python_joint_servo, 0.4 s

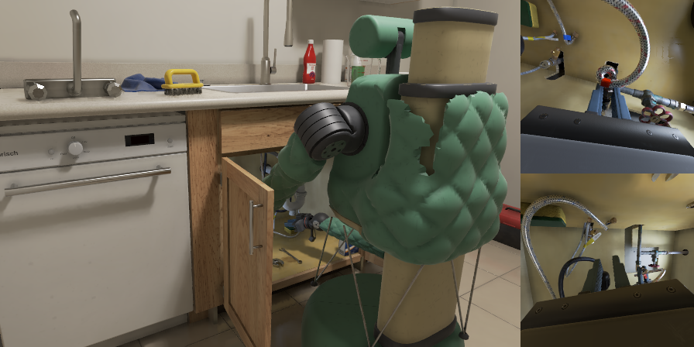R joints -6 9 -15 103 4 -23 -9, 723 -130 119, 92 24 -32, -32 93 -20, 20. L joints 40 4 -20 66 26 -98 17, 928 90 197, 3 -19 -98, 3 98 -19, 16. Torso joints 283. Base. Camera -733 950 906, 82 -51 -28, -53 -85 1
right.servo_j([-0.108, 0.151, -0.254, 1.798, 0.069, -0.403, -0.161])
right.gripper.move(0.020)
left.servo_j([0.693, 0.064, -0.347, 1.160, 0.447, -1.705, 0.297])
left.gripper.move(0.016)
torso.move(0.283)
base.move(0.000, 0.000, 0.000)

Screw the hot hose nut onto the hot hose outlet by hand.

left.servo_j([0.691, 0.063, -0.346, 1.164, 0.448, -1.713, 0.304])
left.gripper.move(0.000)
